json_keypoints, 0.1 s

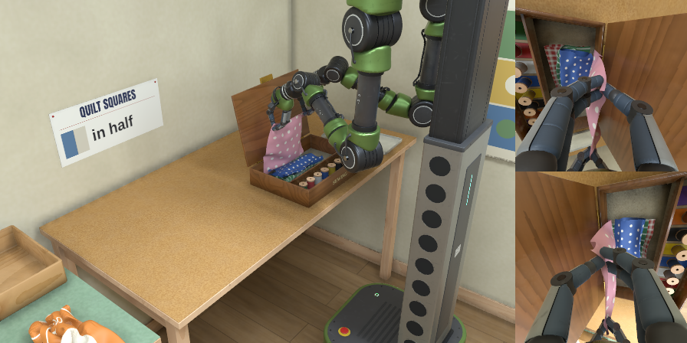R 512 -95 227, 31 0 -95, -95 1 -31, 0, tips 0 -1 143, 12 7 146, -12 10 144. L 516 92 227, 31 0 -95, 95 -1 31, 0, tips 0 6 146, 12 -5 147, -12 -4 147. Base. Camera -557 1440 965, 58 -66 -48, -77 -64 -4
{"right": {"points": [475.3, -94.5, 341.5, 522.0, -95.1, 230.5, 503.0, -94.9, 224.3], "thumb": [0.0, -1.4, 143.3], "index": [11.5, 6.6, 146.2], "middle": [-11.5, 9.7, 144.4]}, "left": {"points": [479.1, 91.9, 341.6, 525.7, 91.4, 230.6, 506.6, 91.6, 224.4], "thumb": [0.0, 6.4, 146.0], "index": [11.5, -4.9, 147.0], "middle": [-11.5, -4.5, 146.9]}, "base": [0.0, 0.0, 0.000]}

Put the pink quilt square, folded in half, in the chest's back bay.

{"right": {"points": [461.2, -94.3, 325.8, 505.2, -94.6, 213.7, 486.0, -94.4, 208.0], "thumb": [0.0, 9.3, 137.2], "index": [11.5, -5.7, 140.7], "middle": [-11.5, 3.8, 142.0]}, "left": {"points": [465.1, 92.1, 325.9, 509.1, 91.2, 213.8, 489.5, 91.4, 208.0], "thumb": [0.0, -10.5, 137.1], "index": [11.5, 7.9, 141.2], "middle": [-11.5, 8.6, 140.5]}, "base": [0.0, 0.2, 0.000]}
